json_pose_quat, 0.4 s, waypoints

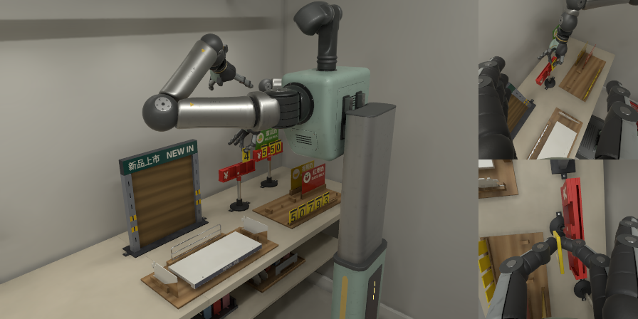R 572 -188 324, 17 34 -93, 98 -12 14, 0, tips 0 -9 143, 23 84 143, 0 7 146, -23 88 141. L 416 72 681, 37 -77 -52, -91 -40 -6, 126, tips 0 76 145, 23 -74 147, 0 -74 147, -23 -74 147. Base. Camera -582 1177 898, 62 -71 -33, -76 -65 -2
{"right": {"position": [0.572, -0.188, 0.324], "rotation": [0.068, -0.725, -0.662, -0.180], "gripper": 0.000, "thumb": [0.000, -0.009, 0.143], "index": [0.023, 0.084, 0.143], "middle": [0.000, 0.007, 0.146], "ring": [-0.023, 0.088, 0.141]}, "left": {"position": [0.416, 0.072, 0.681], "rotation": [0.246, 0.722, -0.489, 0.422], "gripper": 0.126, "thumb": [0.000, 0.076, 0.145], "index": [0.023, -0.074, 0.147], "middle": [0.000, -0.074, 0.147], "ring": [-0.023, -0.074, 0.147]}, "base": [0.000, 0.000, 0.000]}

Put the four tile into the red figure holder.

{"right": {"position": [0.619, -0.139, 0.334], "rotation": [0.066, -0.725, -0.662, -0.181], "thumb": [0.000, 0.015, 0.130], "index": [0.023, 0.088, 0.140], "middle": [0.000, -0.029, 0.120], "ring": [-0.023, 0.087, 0.141]}, "left": {"rotation": [0.246, 0.722, -0.490, 0.422]}}
